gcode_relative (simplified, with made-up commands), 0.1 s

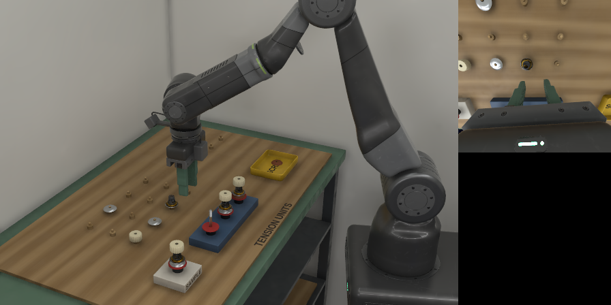R 541 -58 70, -1 0 -100, -23 -97 0, 38. Camera 285 1140 780, 12 -88 -46, -99 -14 0

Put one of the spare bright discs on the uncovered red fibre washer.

G91 G1 X13.8 Y17.5 Z-0.3 A0.2 B-0.1 C2.0 S38.0
